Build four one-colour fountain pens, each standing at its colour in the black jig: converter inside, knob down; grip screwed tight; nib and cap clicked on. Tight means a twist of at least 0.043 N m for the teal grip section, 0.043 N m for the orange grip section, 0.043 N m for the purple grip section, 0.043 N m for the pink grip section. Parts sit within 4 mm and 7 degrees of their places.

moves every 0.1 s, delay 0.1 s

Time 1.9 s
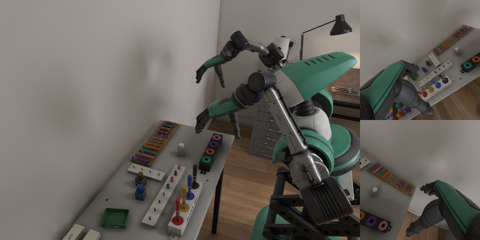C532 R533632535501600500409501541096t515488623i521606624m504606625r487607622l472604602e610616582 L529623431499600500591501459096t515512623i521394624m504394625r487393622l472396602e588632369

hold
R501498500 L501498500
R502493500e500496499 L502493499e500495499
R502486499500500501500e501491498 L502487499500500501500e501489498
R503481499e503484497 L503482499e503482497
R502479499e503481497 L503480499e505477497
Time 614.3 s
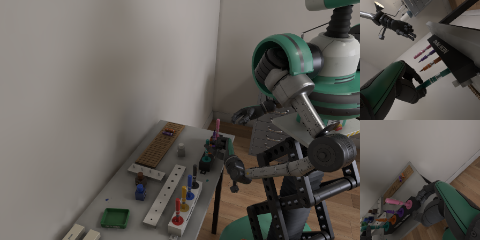C532 R569684538429529436448540575026t515526624i524568625m506567625r490540566l478539560e681611565 L529678485419500558442502419005t515467624i516440625m507455563r490457556l478458551e600617398

Lt500502500i499498500
Lt500503500i499497500
Li500497500m500500502r500501502l500501501
Li500498500m500501507r500502506l501502505
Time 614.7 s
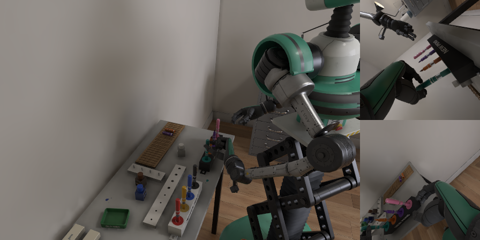C532 R569684538429529436448540575026t515526624i524568625m506567625r490540566l478539560e681611565 L529678485419500559441502419009t515470624i515437625m507455563r490457556l478458551e599617397

Lm500501505r500501505l500502504
Lm499501507r500501503l501502504
Lm499500505r500500502l500501504e498499498
L500499500m500500505r500500502l501500504e495498496
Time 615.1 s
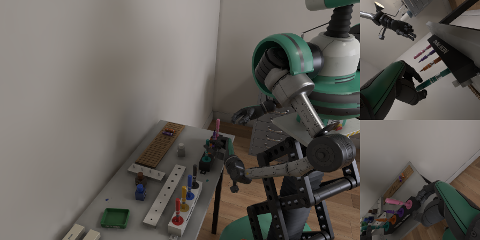C532 R569684538429529436448540575026t515526624i524568625m506567625r490540566l478539560e681611565 L529678485419500559442502419010t515471624i515435625m507456569r490459561l478460555e599617397

L500495500m500500502r500500502e495494493
L500489500m500500502r500500502e498491493
L500479500498500501500r500500502l500500501e517489502
L499473498496500503500e537492517
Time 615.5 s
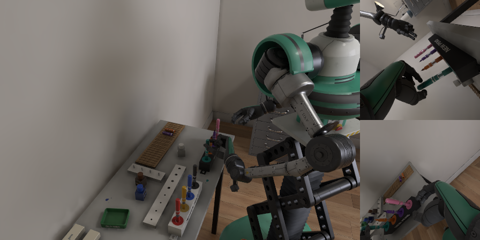C532 R569684538429529436448540575026t515526624i524568625m506567625r490540566l478539560e681611565 L529676485419500559441502419010t515471624i515435625m506456573r490459564l479461559e597615395

L497479494489500508500r500501501e543495525
L496490491482500512500r500501501e534497525
L495502492484500511500
L496509495491500507500
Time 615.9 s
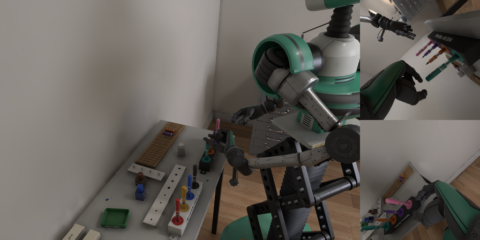C532 R569684538429529436448540575026t515526624i524568625m506567625r490540566l478539560e681611565 L528668483419500558442485420010t515471624i515435625m506456574r490460565l479461560e612612402

L498514498496500503500e491504495
L499516499e487503491
L501515499e487503492
L500516498e492503496
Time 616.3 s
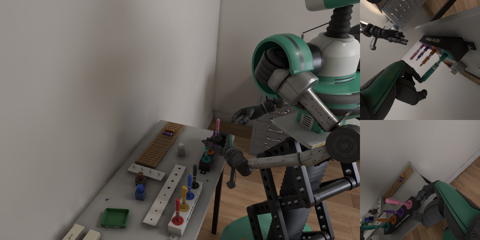C532 R569684538429529436448540575026t515526624i524568625m506567625r490540566l478539560e681611565 L527671482419499559444475422009t515471624i515437625m506456574r490460566l479461560e611613402

Li500497500
Li500495500
Li500494501
hold
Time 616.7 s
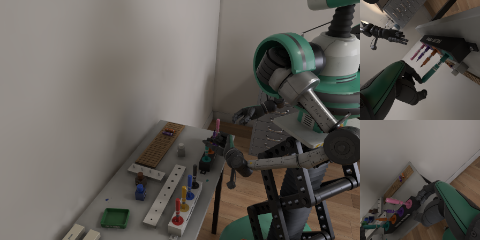C532 R569683538429529436448540575026t515526624i524568625m506567625r490540566l478539560e681611565 L528672483419497559443476421009t515471624i515439624m506456574r490460566l479461560e609614401

Li499494501
Li500494501
L498511496
L498505497i500494501
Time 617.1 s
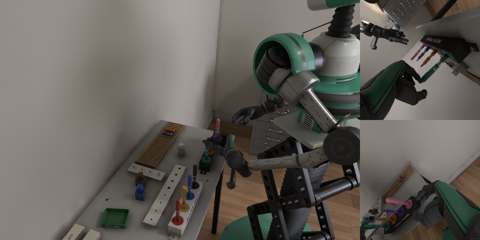C532 R569683538429529436448540575026t515526624i524568625m506567625r490540566l478539560e681611565 L528672483419497559443476421010t515471624i515437625m506456574r490460566l479461560e609614401

L498495501497499498500i500494501e511497506
L498485509498499497500e516498512
L497480526500499493500e504502505
L497480540501498490500i500502500e482502488
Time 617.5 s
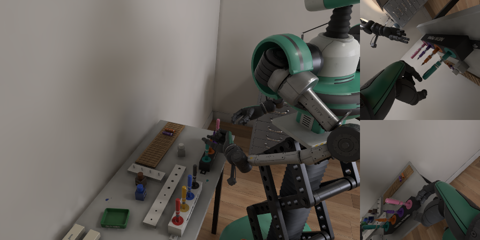C532 R568684538429529436448540575026t515526624i524568625m506567625r490540566l478539560e681611565 L527668485419502558443476421012t515471624i515431626m506456574r490460566l479461560e613613403

L497486550502497486500i500504499e456508474
L497489555503497484500e436515472
L496494557503498483500i500502500
L495496557503498484500
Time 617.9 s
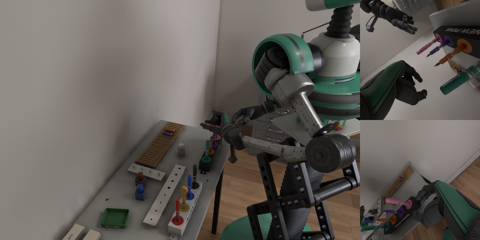C532 R569684538429529436448540575026t515526624i524568625m506567625r490540566l478539560e681611566 L526663505418517555443490418011t515471624i515435625m506456574r490460566l479461560e597616396

L491499552501498483500e389519504
L486502544498497481500e388508517
L476509535493497479500e391493527
L467515527490498478500
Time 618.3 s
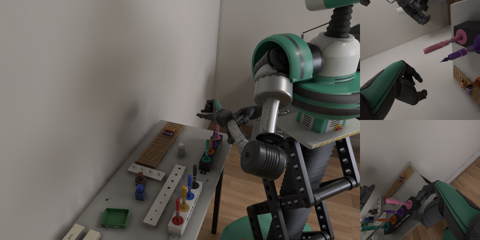C532 R569684538429529436448540575026t515526624i524568625m506567625r490540566l478539560e681611565 L522663526423537551446503416011t515471624i515435626m506456574r490460566l479461560e555624398

L462521523488498477500
L461525522487498477500
L463525519488497478500
L466523516489497480500e460474539
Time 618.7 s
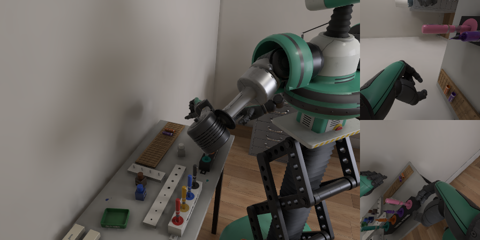C532 R569684538429529436448540575026t515526624i524568625m506567625r490540566l478539560e681611565 L507674536437567540450504414011t515471624i515435626m506456574r490460566l479461560e519614415

L470521514490497481500e474485534
L473519513491498482500e482492531
L475517512492498483500e487498530
L474517512492497482500e493507528
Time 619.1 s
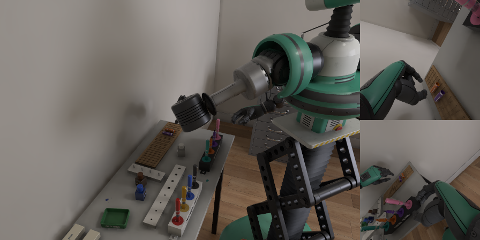C532 R569684538429529436448540575026t515526624i524568625m506567625r490540566l478539560e681611565 L495684541455586526454503411011t515471624i515435626m506456574r490460566l479461560e507607430

L474518514490497479500e500522532
L476517515489497477500e505530538
L480514514489498477500
L483511510491498480500
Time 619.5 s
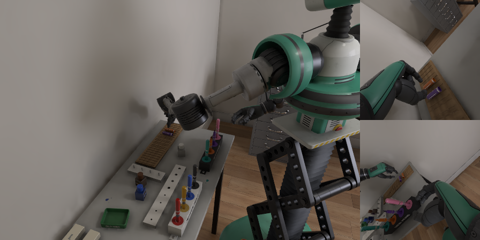C532 R569684538429529436448540575026t515526624i524568625m506567625r490540566l478539560e681611566 L485692547485599507459501409011t515471624i515435626m506456574r490460566l479461560e508617449

L489507506493498486500
L494504503496498492500
L497501501498499496500
hold
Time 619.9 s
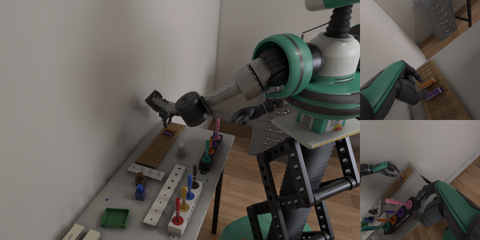C532 R569684538429529436448540575026t515526624i524568625m506567625r490540566l478539560e681611566 L483694549500600500461500408011t515471624i515435626m506456574r490460566l479461560e509620458

hold
hold
hold
L501503502
L503507505
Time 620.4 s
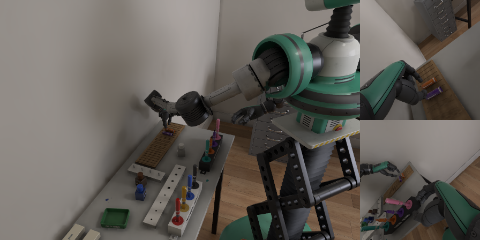C532 R569684538429529436448540575026t515526624i524568625m506567625r490540566l478539560e681611565 L482694548500600500461500408011t515471624i515435626m506456574r490460566l479461560e510620459

L504513508
L504517509
L503517506
L502514503500500501500
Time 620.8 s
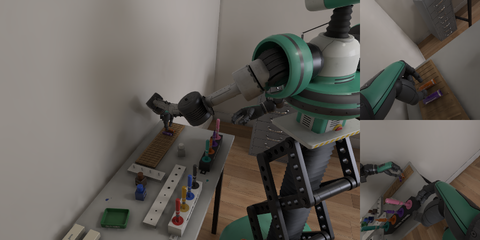C532 R569684538429529436448540575026t515526624i524568625m506567625r490540566l478539560e681611565 L484700551501600500461500408011t515471624i515435626m506456574r490460566l479461560e512622463

L500510501
L500506500
hold
L500502500
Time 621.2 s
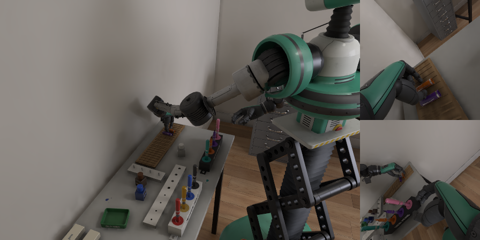C532 R569684538429529436448540575026t515526624i524568625m506567625r490540566l478539560e681611565 L484703552500600500461500408010t515471624i516436626m506456574r490460566l479461560e513624466

hold
Li499499500
hold
hold
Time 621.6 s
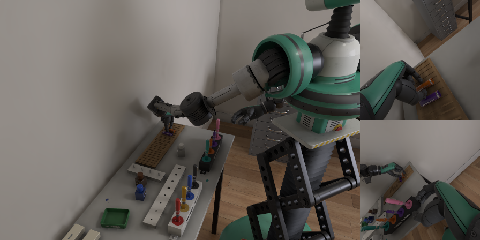C532 R569684538429529436448540575026t515526624i524568625m506567625r490540566l478539560e681611565 L484704552500600500461500408010t515471624i515436625m506456574r490460566l479461560e514624466

Lt500498500i500502500
Lt500496500i500504500
Lt500495500
Lt500495500i500505500
Lt500498500i501506500
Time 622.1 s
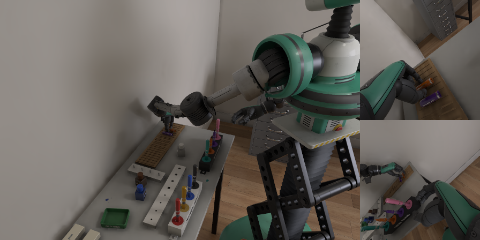C532 R569684538429529436448540575026t515526624i524568625m506567625r490540566l478539560e681611565 L485703552500600500461500408006t515468624i515438626m506456574r490460566l479461560e514624466

L499502498t500501500i501506500
Li501508500
Li501509499
Lt500497499i501507498
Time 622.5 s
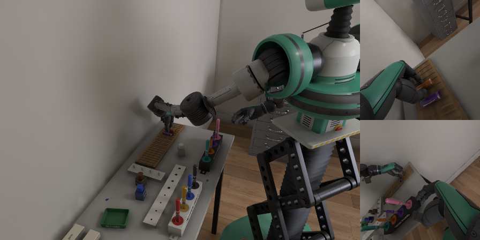C532 R569684538429529436448540575026t515526624i524568625m506567625r490540566l478539560e681611565 L485703553500600501461500408006t515469625i516441627m506456574r490460566l479461560e514624466

Lt501491498i502509496m500500499r500500499l500500499
Lt501488497i502511496m500500497r500500497l501500497
Li502511496
Lt501491497m500500497r500500497
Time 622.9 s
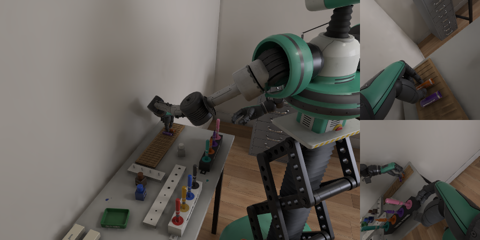C532 R569684538429529436448540575026t515526624i524568625m506567625r490540566l478539560e681611565 L484703553500600501461500408004t515468624i516442626m506456572r490460564l479461558e514624466

Lt501491498m500500497r500500497l501500498
Lm500500497l500500498
Lm500500497r500500497l500500498
Lm500500497r500500497l500500498
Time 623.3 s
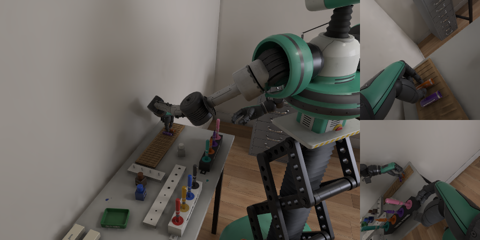C532 R569684538429529436448540575026t515526624i524568625m506567625r490540566l478539560e681611565 L484703553500600501461500408004t515467624i516442626m506456569r490460561l479461555e514624466

hold
Lm500500497r500499498l500499498
hold
Lm500500497l500499498
L500499498m500499498r499499499
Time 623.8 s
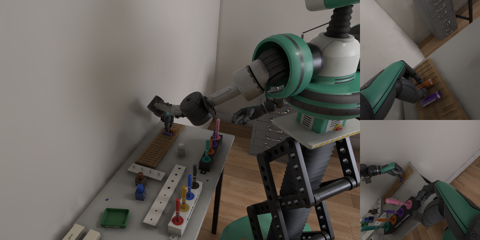C532 R569684538429529436448540575026t515526624i524568625m506567625r490540566l478539560e681611565 L484703553500600501461500408004t515467625i516442626m506456565r491459557l479460552e514624466

L500495498
L500486498
L500478498501501502500r500498499l500499499
L501470493504501507500
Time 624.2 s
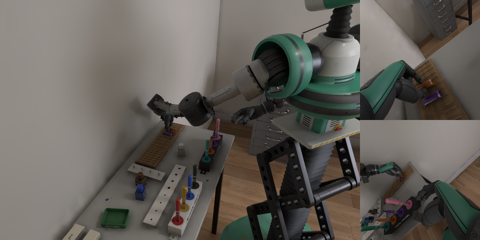C532 R569684538429529436448540575026t515526624i524568625m506567625r490540566l478539560e681611565 L484700552499600500461500408004t515468625i516442626m506455563r490459557l478459551e513623464

L504465487506502512500
L509462481509502517500
L513462478510502520500e486456446
L517467478510503520500
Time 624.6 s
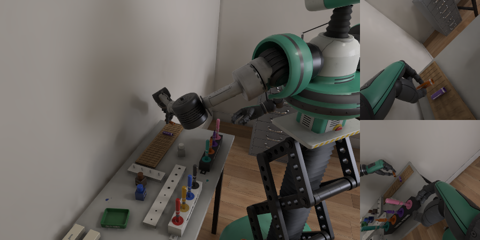C532 R569684538429529436448540575026t515526624i524568625m506567625r490540566l478539560e681611565 L485685546480597511459502409004t515468625i516442626m506455563r490457556l478458551e507615447

L519473479510503518500
L519479483508503515500
L516485487506502511500
L512490490505501508500
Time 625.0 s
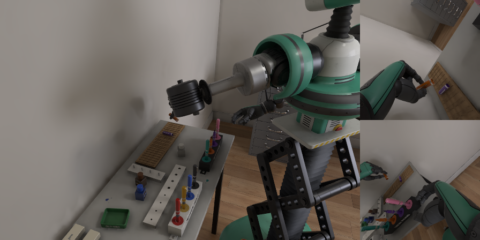C532 R569684538429529436448540575026t515526624i524568625m506567625r490540566l478539560e681611565 L491674539458587525455503411004t515468625i516442626m506455563r490457556l478458551e503595432

L510493491504501507500t502490497
L510493491503501507500
L510493492503501507500
L511492491504501507500
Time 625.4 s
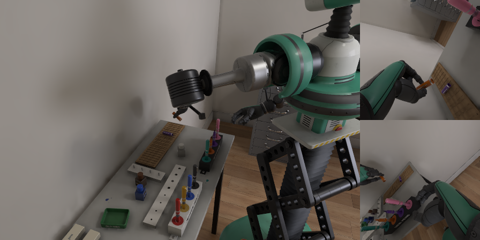C532 R569684538429529436448540575026t515526624i524568625m506567625r490540566l478539560e681611566 L495671535449581530453504412004t515468625i516442626m506455563r490457556l478458551e502586430

L515492487505501510500
L521490483507502513500
L525489480509502515500e500480502
L531489475510502519500
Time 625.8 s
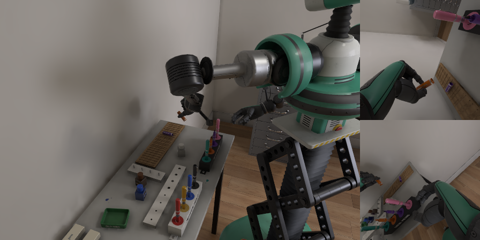C532 R569684538429529436448540575026t515526624i524568625m506567625r490540566l478539560e681611565 L502667529439569538450504413004t515468625i516442626m506455563r490457556l478458551e502577430

L537491470511503522500
L540494467512503523500
L541497466513503523500
L542502464512503524500
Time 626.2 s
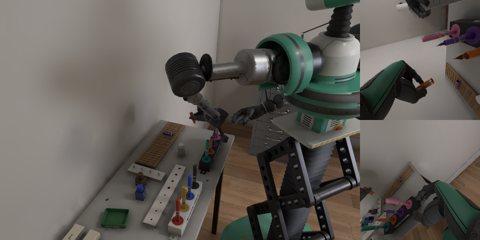C532 R569684538429529436448540575026t515526624i524568625m506567625r490540566l478539560e681611565 L516663517424542550446504416004t515468625i516442626m506455563r490457556l478458551e502576430

L541506463512503524500
L536509466510502521500
L529511471508502517500
L519509481505501512500
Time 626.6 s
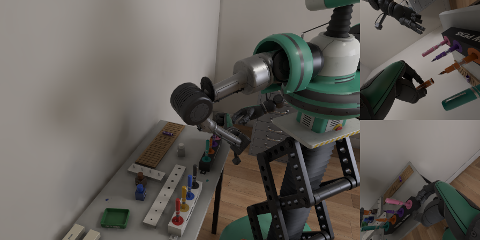C532 R569684538429529436448540575026t515526624i524568625m506567625r490540566l478539560e681611565 L531664502419509558442501418004t515468625i516442626m506455563r490457556l478458551e507594422

L509506491503500506500
L503503498501500502500
hold
hold
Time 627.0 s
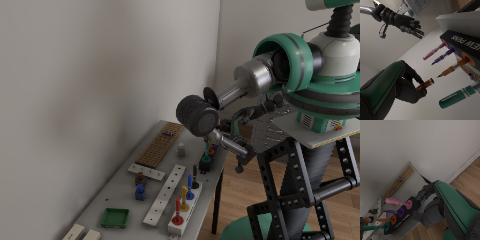C532 R569684538429529436448540575026t515526624i524568625m506567625r490540566l478539560e681611565 L535665498419500559441500419004t515468625i516442626m506455563r490457556l478458551e511602419

Li501510497
hold
L499501500
L499502500501500501500
L500505501502500501500
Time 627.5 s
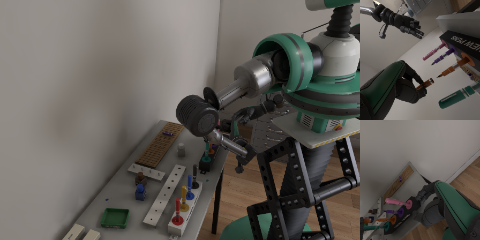C532 R569684538429529436448540575026t515526624i524568625m506567625r490540566l478539560e681611565 L535666498419500559441500419004t516468624i516442626m506455563r490457556l478458551e511602419

L500508501502500500500
L500512500
L500515500501500500500
L500515500
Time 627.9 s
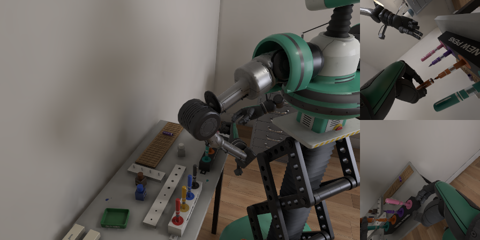C532 R569684538429529436448540575026t515526624i524568625m506567625r490540566l478539560e681611565 L535669499419498559441501419004t516467624i516442626m506455563r490457556l478458551e513605418

L500514500
L500512500
L500511500
L500509500
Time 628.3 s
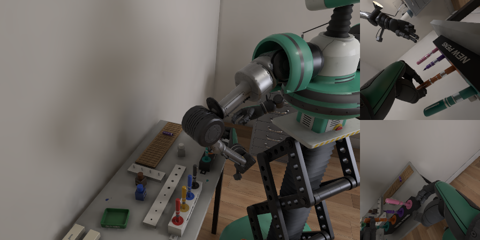C532 R569684538429529436448540575026t515526624i524568625m506567625r490540566l478539560e681611565 L535675499419498559441502419004t516467624i516442626m506455563r490457556l478458551e515610417

L500506499
hold
hold
L500500500
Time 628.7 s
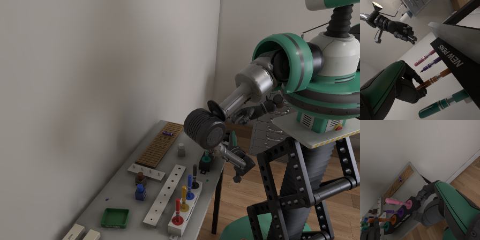C532 R569684538429529436448540575026t515526624i524568625m506567625r490540566l478539560e681611565 L535677499419498559441502419004t516467624i516442626m506455563r490457556l478458551e517612417

hold
Lt501492498i501508498
Lt500497499i500503499
Lt500501500i500499500
hold
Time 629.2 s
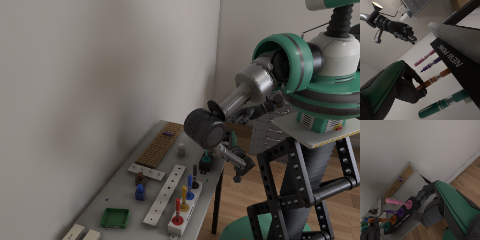C532 R569684538429529436448540575026t515526624i524568625m506567625r490540566l478539560e681611565 L535678499419498559441502419005t515468624i516441627m506455563r490457556l478458551e517612417

Lt500502500i500498500
Lt500502500i500498500
Lt500505500i499494499m500500501r500500501l500500501
Lt500504500i499494499m500502504r500502504l500501503
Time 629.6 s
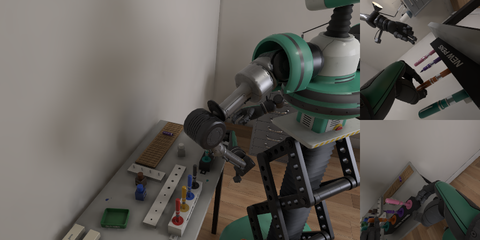C532 R569684538429529436448540575026t515526624i524568625m506567625r490540566l478539560e681611565 L535678499419498559441502419008t515470625i516439626m506455563r490457556l478458551e517612417

Lt500501500i499496499m500501503r500501503l501503504
Lt500498500i500499500m500501507r500502506l500501504
Lm500500505r500500504l500501502
Lm500500503r500500504l500500502
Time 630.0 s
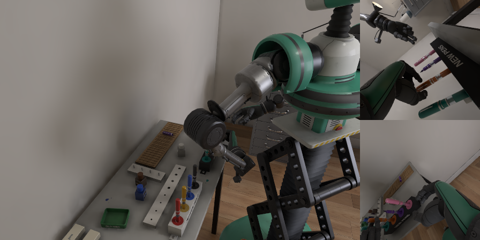C532 R569684538429529436448540575026t515526624i524568625m506567625r490540566l478539560e681611565 L535678499419498559441502419012t515472625i515434626m507457569r490459561l478460555e517612417

L500499500m500500502r500500502
L500495500m500500502r500500502l501500502
L500490500r500500502
L500481500499500501500m500500502r500500502l500500502
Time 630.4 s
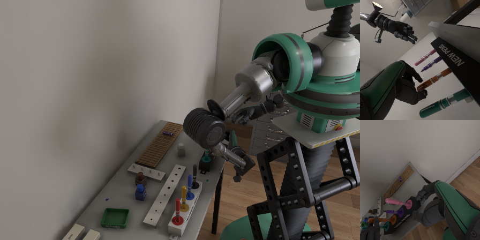C532 R569684538429529436448540575026t515526624i524568625m506567625r490540566l478539560e681611565 L535676499419498559441502419011t515471625i515435626m507457572r490459564l478461557e516611417

L499474498496500503500m500500502r500501501l500500502
L497478494489500507500
L495489490482500510500
L495501491484500509500
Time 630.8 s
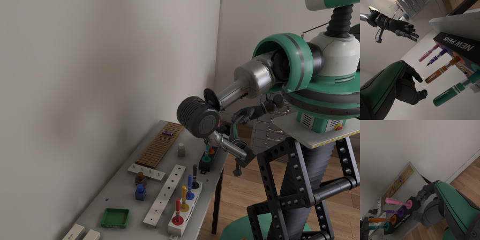C532 R569684538429529436448540575026t515526624i524568625m506567625r490540566l478539560e681611565 L534668497419499559442489419011t515471625i515435626m507457574r490460566l478461559e511603418

L496509494490500506500
L498513497495500503500
L500515499
L500516499
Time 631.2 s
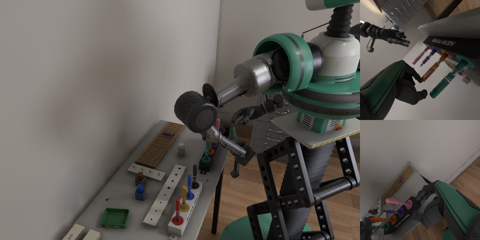C532 R569684538429529436448540575026t515526624i524568625m506567625r490540566l478539560e681611565 L532671495419499559443474422010t515471625i515436626m507457574r490460566l478461559e510599419

L499517498
L498517497
L497517496i500497500
Li500496500
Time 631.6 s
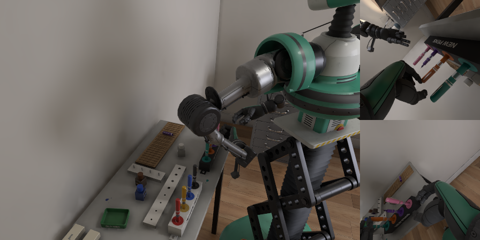C532 R569683538429529436448540575026t515526624i524568625m506567625r490540566l478539560e681611565 L533671496419497559443477421009t515471625i515438625m507457574r490460566l478461559e511602419

Li500495501
hold
L497512495i500495501
L497507495i500495501
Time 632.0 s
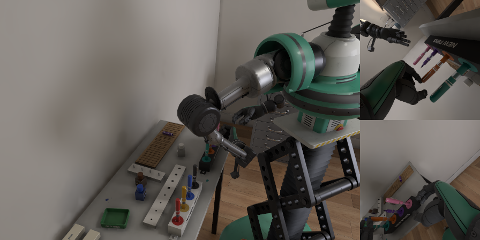C532 R569683538429529436448540575026t515526624i524568625m506567625r490540566l478539560e681611565 L533671496419497559443477421010t515471625i515437625m507457574r490460566l478461559e511602419

L494497498i500495500
L491485502496499499500i500495500
L479477511497498497500
L468475519497498494500i500501500
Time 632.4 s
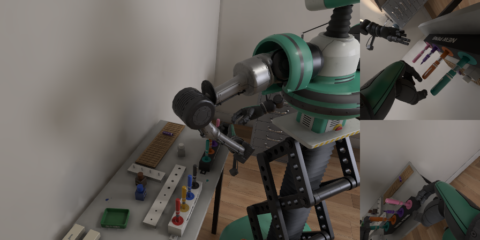C532 R568684538429529436448540575026t515526624i524568625m506567625r490540566l478539560e681611565 L530667496419501558443475422012t515471625i515432625m507457574r490460566l478461559e508597420

L458483523495497489500i500503500
L451493524494496484500
L449503524493495479500i500502500
L450510522492494477500
